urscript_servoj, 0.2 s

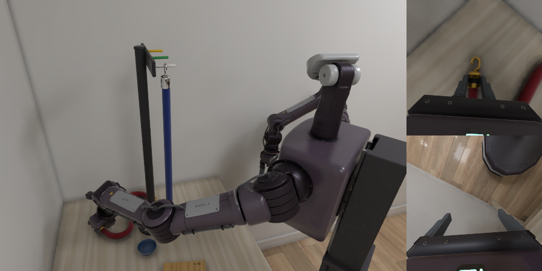R joints -44 111 11 119 -53 -2 128, 350 -372 66, 0 0 -100, 0 100 0, 110. L joints 62 35 -66 42 -50 -20 -95, 701 372 22, 41 5 -91, 10 -100 -1, 29. Torso joints 677. Base. Camera -106 741 902, 55 -69 -48, -77 -64 3
servoj([-0.7656, 1.9355, 0.1990, 2.0702, -0.9211, -0.0359, 2.2352]) # right
rq_move(0) # right
servoj([1.0790, 0.6175, -1.1448, 0.7258, -0.8807, -0.3525, -1.6537]) # left
rq_move(189) # left
set_torso([0.677])
set_base([0.000, 0.000, 0.0000])

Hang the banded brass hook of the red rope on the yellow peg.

servoj([1.0798, 0.6166, -1.1451, 0.7243, -0.8815, -0.3523, -1.6539]) # left
rq_move(255) # left
